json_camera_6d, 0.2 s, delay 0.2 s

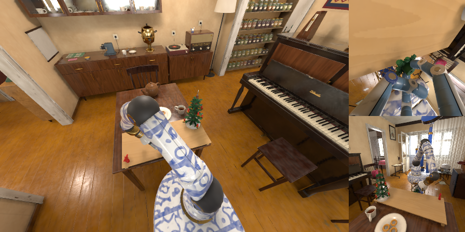R -96 192 754, 63 58 52, 77 -37 -53, 26, tips 0 28 102, 16 7 146, -15 7 146. Base. Head -18 47. Camera 778, 0 -68 -73
{"arm": {"position": [-0.096, 0.192, 0.754], "rotation": [0.115, -0.728, 0.675, 0.767, -0.367, -0.527], "gripper": 0.026, "thumb": [0.000, 0.028, 0.102], "index": [0.016, 0.007, 0.146], "middle": [-0.015, 0.007, 0.146]}, "base": [0.000, 0.000, 0.000], "head": [-0.313, 0.820]}

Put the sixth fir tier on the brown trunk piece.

{"arm": {"position": [-0.051, 0.107, 0.729], "rotation": [-0.027, -0.734, 0.679, 0.769, -0.449, -0.455], "gripper": 0.011, "thumb": [0.000, 0.029, 0.103], "index": [0.007, 0.005, 0.142], "middle": [-0.006, 0.006, 0.142]}, "base": [0.000, 0.000, 0.000], "head": [-0.314, 0.819]}
